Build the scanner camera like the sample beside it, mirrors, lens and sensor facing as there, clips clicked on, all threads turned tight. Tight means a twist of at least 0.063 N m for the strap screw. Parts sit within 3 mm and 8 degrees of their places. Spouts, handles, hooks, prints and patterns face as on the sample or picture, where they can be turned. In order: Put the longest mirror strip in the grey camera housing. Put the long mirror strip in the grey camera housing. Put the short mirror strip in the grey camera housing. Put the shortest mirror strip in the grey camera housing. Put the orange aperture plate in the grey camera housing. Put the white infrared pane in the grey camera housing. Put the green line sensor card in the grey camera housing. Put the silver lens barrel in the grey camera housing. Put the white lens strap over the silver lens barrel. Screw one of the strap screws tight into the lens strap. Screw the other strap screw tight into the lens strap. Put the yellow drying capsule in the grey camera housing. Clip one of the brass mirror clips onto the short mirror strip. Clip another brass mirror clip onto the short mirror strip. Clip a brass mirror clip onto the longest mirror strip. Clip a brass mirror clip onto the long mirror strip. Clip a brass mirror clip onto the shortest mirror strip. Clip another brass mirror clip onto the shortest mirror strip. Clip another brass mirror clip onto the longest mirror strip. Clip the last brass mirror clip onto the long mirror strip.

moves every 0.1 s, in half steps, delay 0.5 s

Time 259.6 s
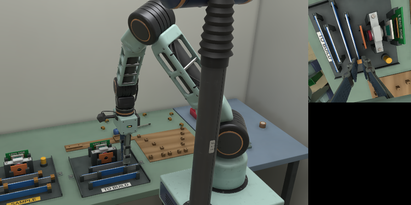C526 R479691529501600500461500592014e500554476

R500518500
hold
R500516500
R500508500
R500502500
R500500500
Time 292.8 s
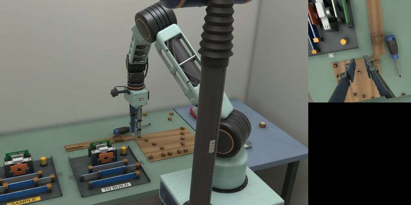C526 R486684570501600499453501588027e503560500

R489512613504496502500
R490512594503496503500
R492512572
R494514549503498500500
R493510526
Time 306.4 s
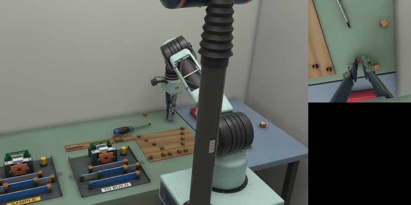C526 R522695626500600500453500588014e521594544

R443476394497502500500
R445478395
R443482397497502500500
R442484392
R443486394499502498500
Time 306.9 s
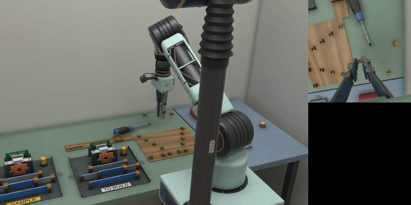C526 R510683603500600501455499589014e510573525

R443488397499504498500
R440490393
R442492392498502501500
R445494395498502501500e504480432
R443496394
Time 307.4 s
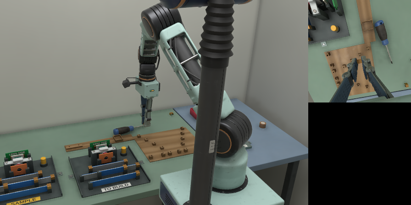C526 R495678574500600500456500590014e506558502

R441500391499502498500
R442504392
R443510397498502501500
R449514404498502501500
R457520419498502501500
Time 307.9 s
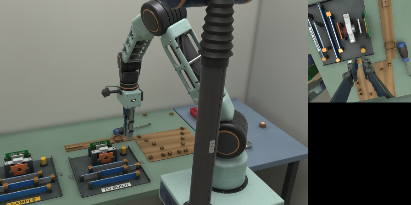C526 R479675545500600501459500591014e507551482

R466526437
R478528461
R490524482
R496516493
hold
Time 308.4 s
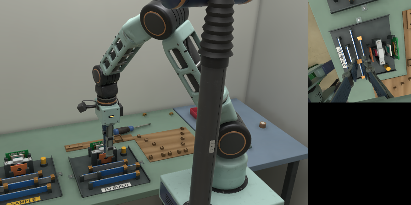C526 R464677517501600501460500592014e507549467

R501500502500502500500
hold
hold
R500500500
R500504500
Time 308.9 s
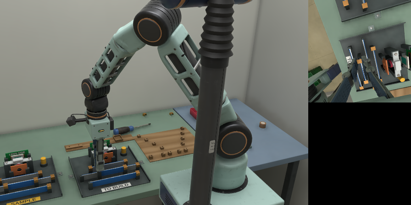C526 R459683507500600500461500592014e503551463

R500508500
R500512500
R500512500
R500510500
R500510500
R500512500
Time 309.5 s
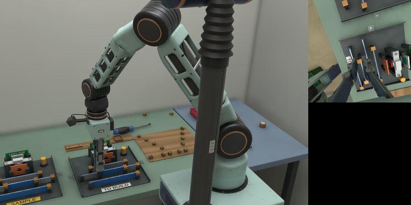C526 R459684507500600500461500592014e503551464

R500512500
R500508500
hold
hold
R500508500
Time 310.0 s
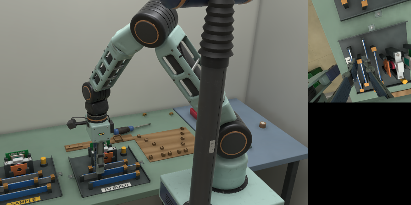C526 R459686507500600500462500592014e501553464

R500512500
R500516500
R500518500
hold
R500516500
R500508500
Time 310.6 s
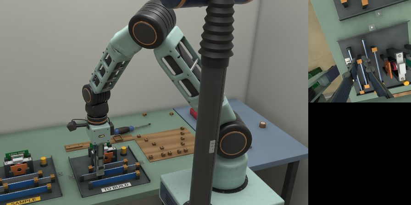C526 R459688507500600500461500592014e500553465

R500502500
R500500500
hold
hold
R501500502500500500510
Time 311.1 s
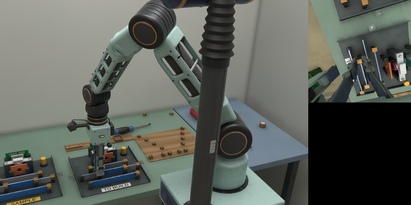C526 R459688507500600500461500592014e500553465

R500500500500500500507
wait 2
R501492502
R501478504500498500500
R504466517500492500500
R511464538501482502500
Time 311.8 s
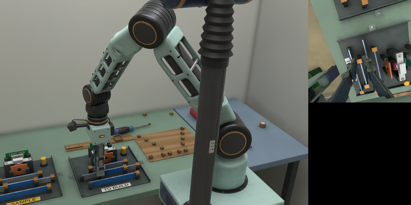C526 R459688507500600500461500592022e500553465

R521470566503470503506
R527474592505458503500
R532482608507450505500
R533488615507446505500
R536494618508446504500
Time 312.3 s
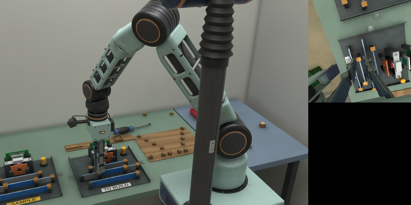C526 R459684508500600500459500591021e503551465

R536498618511444504500
R534500617511444504500
R536502618511446504500
R534506617511446501500e510522569
R534506617514444501500e512524571
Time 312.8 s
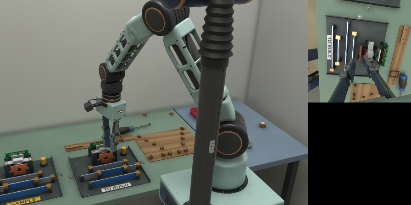C526 R466677533495600503427494568027e509549478

R535508614514446501500
R537510620514446501500
R536512618516446500500
R534512617516446500500
R533514615516446500500
